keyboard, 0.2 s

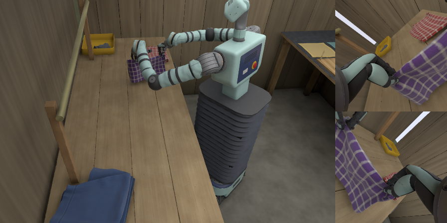R -15 916 1666, -7 99 11, -66 -13 74, 0, tips 14 29 105, 18 41 105, 4 41 105. L -191 919 1580, -5 99 11, 48 12 -87, 0, tips 12 -26 104, 18 -38 104, 3 -38 105. Base. Camera 1893, 2 66 75, 100 -4 0

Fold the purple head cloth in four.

R> a1 r13 w10 i1 q4 j1 L> d6 r13 s1 i1 q4 j1
